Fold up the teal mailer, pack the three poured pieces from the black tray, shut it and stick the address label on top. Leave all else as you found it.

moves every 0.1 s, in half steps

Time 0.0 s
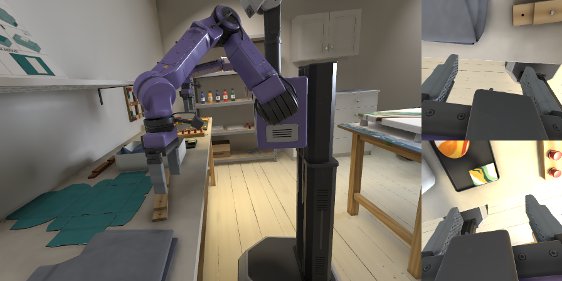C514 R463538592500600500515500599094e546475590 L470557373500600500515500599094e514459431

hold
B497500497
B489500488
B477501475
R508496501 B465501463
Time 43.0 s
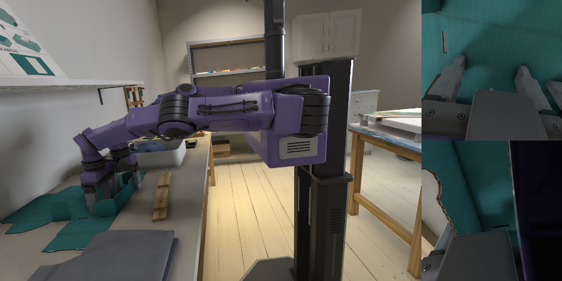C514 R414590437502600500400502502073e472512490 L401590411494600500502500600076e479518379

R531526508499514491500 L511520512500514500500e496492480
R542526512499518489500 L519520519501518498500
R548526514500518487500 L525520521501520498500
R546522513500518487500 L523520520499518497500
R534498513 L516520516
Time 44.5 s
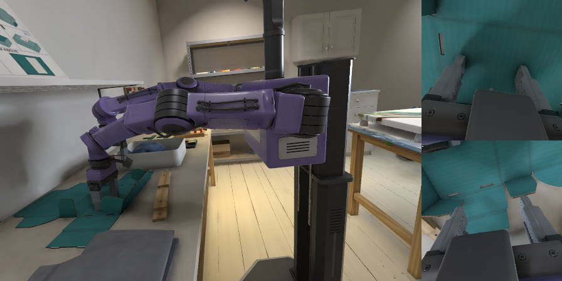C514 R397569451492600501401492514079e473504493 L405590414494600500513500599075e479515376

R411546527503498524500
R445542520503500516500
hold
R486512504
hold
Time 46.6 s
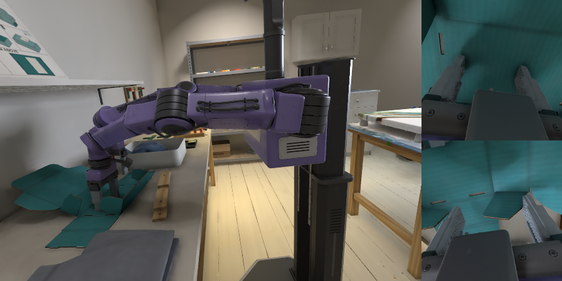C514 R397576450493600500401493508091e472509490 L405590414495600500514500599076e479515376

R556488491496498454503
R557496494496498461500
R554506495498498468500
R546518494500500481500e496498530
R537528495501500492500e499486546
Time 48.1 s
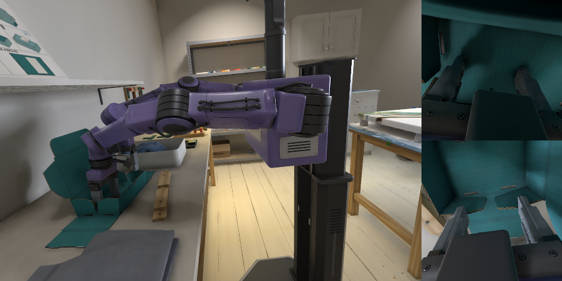C514 R410575449500600499400500508074e473504499 L405590414494600501514500599076e479515376

hold
L496492494496496499500
R496538501501500496497 L493450489496492499496
R496540501 L494408475496492499500
R497538501499500496494 L493384458498492499486e511432459
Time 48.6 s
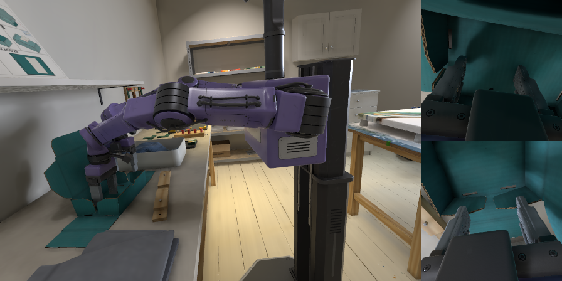C514 R409576449499600500400499508070e474503499 L405586413494600499511501599072e479510374

L494404429
R498536499 L491432400500498500485
R498536499500498494500 L488464378499500502500
L485486367497500501484
L483502362497500501500e521496418
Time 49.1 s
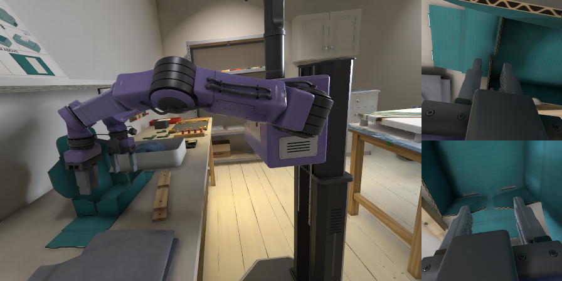C514 R410576449499600499400499508063e474503499 L405568396493600498509502600030e483500359

L481510361497500503484e517506423
L481528367e516516432
L482548376497500503488e515524442
L485568398
L486574422497500503500
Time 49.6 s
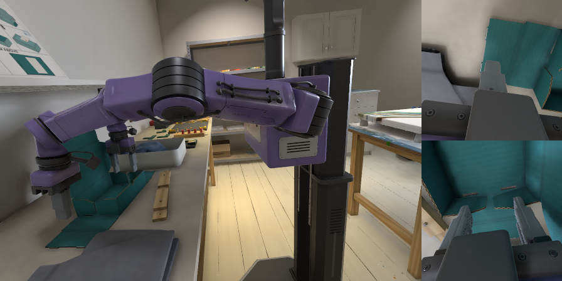C514 R410576449499600500400499508062e474504499 L403574366490599497509504600000e486503345

L488558452
hold
hold
hold
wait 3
L493508502
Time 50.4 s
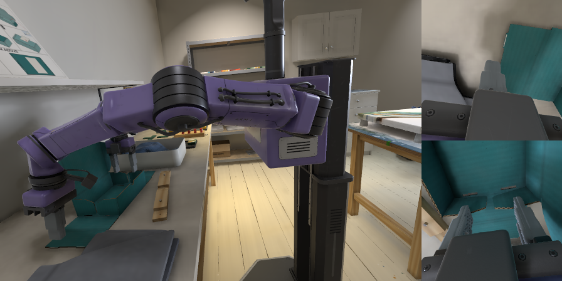C514 R410576449499600500400499508062e474504499 L402580360488599496509505599000e487506343

hold
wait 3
Le501512492
Le501524485
L494508500e500536481
Le501532484
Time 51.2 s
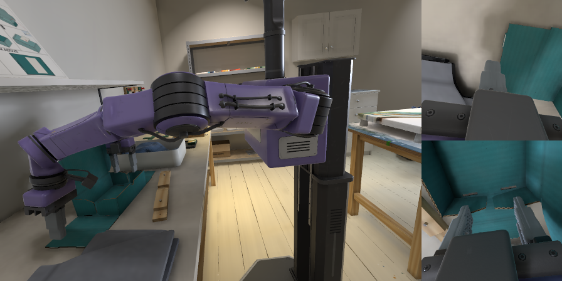C514 R410576449499600500400499508062e474503499 L402580360489599496509505599000e487509341

hold
Le500514494
hold
hold
hold
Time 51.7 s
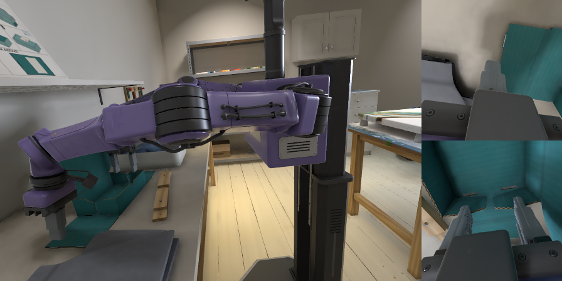C514 R410576449499600500400499508062e474503499 L402580360488599496509505599000e487512340

L492510499
L493528502
L493546502
L493558502
L493556502
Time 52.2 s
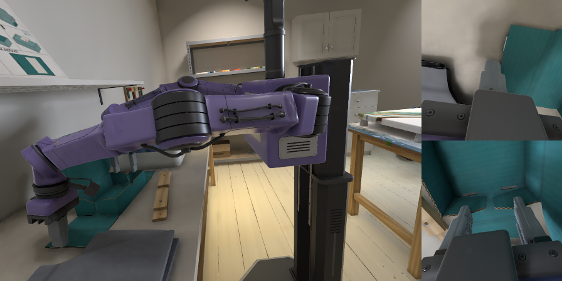C514 R410576449499600500400499508062e474503499 L402587360489599496509505599000e487514340

L494544504
L496530507
L494518511
L493512515
L494506513503500499500
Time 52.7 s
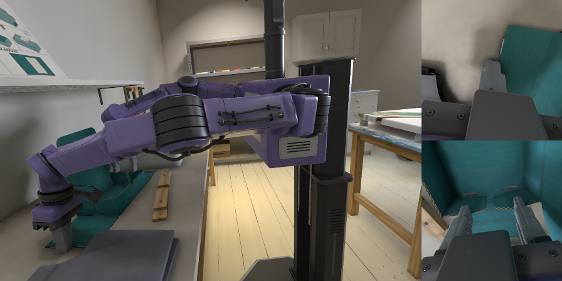C514 R410576449499600500400499508062e474503499 L402590362488599495509506599000e486516341

L494500511505500497500
L494492511514500496500
L494482511522500497500
L494476513535500495500e511510478
L494474517544500495500e513516475
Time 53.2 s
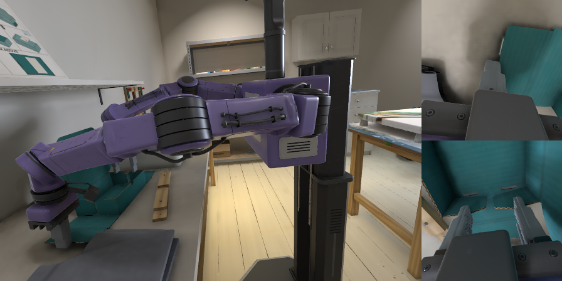C514 R410576449499600500400499507062e473503499 L403588362490599505508496600000e487516340

L494476523548500495500e509524478
L494478530550500495500
L494482542550500495500
L496492549550500495500
L496508558551500498500
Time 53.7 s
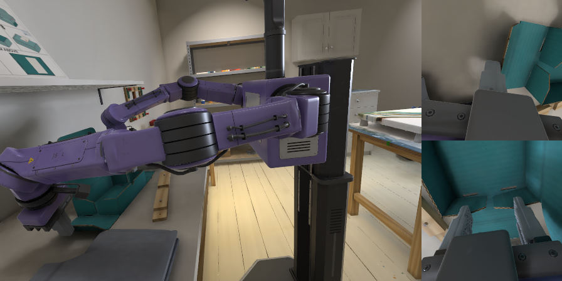C514 R410576449499600500400499507062e473503499 L403582368493591541508459591000e489521336

L497524554550498502500
L498530539547494503500
L496524526542492506500
L496502524534492507500
L496482530524492510500
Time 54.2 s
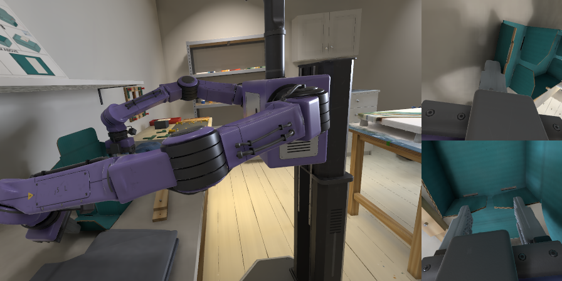C514 R410576449499600500400499507062e473503499 L404584373487575565506435576000e492528332

L498464539515490513500
L498456539507486517510e538484449
R497536503 L498462537504480520507e540486448
L498474539503478522540
L494486549503476524540
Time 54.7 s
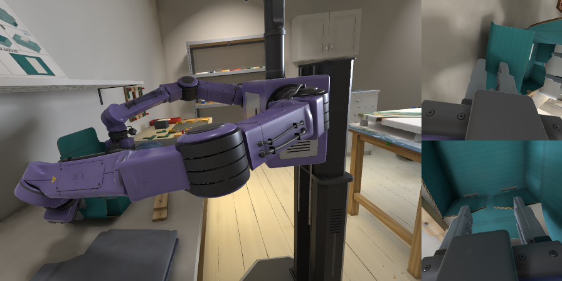C514 R410576449499600499400500507062e474504499 L404576381469568566506432573034e499526323

L492494556500478525535
L491498546498484518500
L491502527499492510500
hold
hold
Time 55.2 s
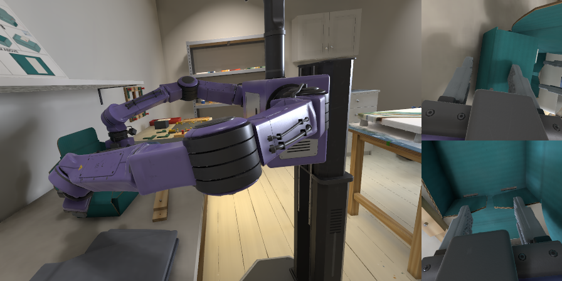C514 R410576449499600499400499507062e473504499 L404574388456564562507433574054e502524319

hold
hold
hold
L491506514494496504500
L492504525491490510500
L491502535487488513500
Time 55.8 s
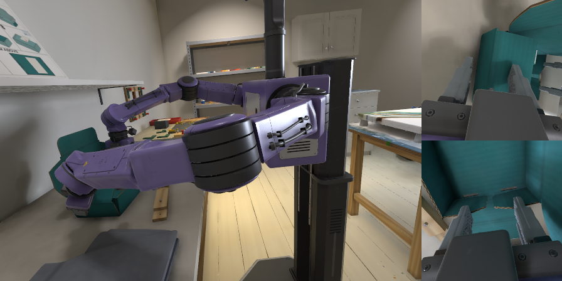C514 R410576449499600499400499507062e473504499 L404574389453564560507435575054e502523319

L490502537485486514497e491462510
L487506540476488515500e480452523
L484512543467490518504e468438540
L479520544458492518500e460444552
L478526541457494515503e457452560
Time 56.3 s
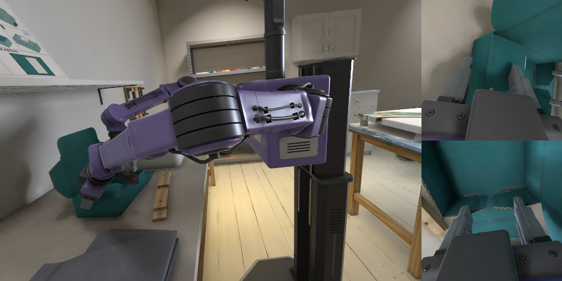C514 R410576449499600499400499507062e473504499 L402575398439568541508453588056e498512325

L476532534454496510500e456470563
L477538524454498506500
L477540511453498503500
L479544501453500503492
L481542494454502504500
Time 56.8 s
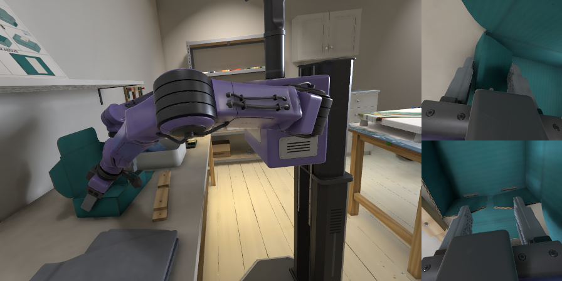C514 R410576449499600499400499507062e473504499 L399581401435574517508485598048e489508337

L485540489460506501487
L488536485470506501500
L491532489482506498490
L492522485490504499489
L494516487494502498490
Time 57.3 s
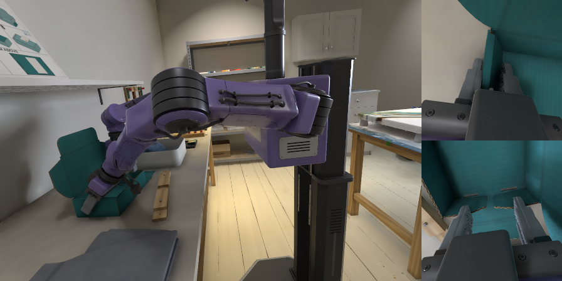C514 R410576449499600499400499507063e473504499 L398585399434575507512501599027e487507343

L494516485496500499490
L494514485494500500490
L494516485492500499490
L495516490492500499490
L494516492492500497491
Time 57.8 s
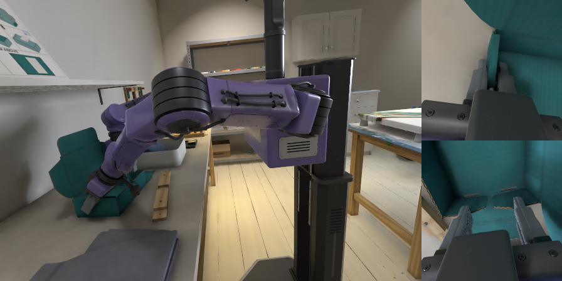C514 R410576449499600499400499507063e473504499 L398584398434575508512500599016e488507341

L496516494492500497492
L496516494492500497492
L495516496494502498493
L494516498496502499493
L494516498498504499493e499510496
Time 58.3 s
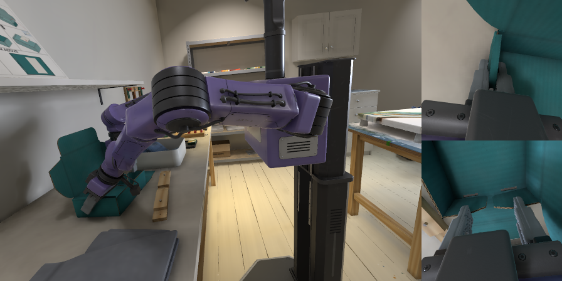C514 R410576449499600499400499507062e473504499 L398584397434575505510502599013e487506342

L494518498500500500493e500514494
L494522498503496503506e501518492
L492528497504496506500e501520492
L492534497504498508500e500520494
L494540498
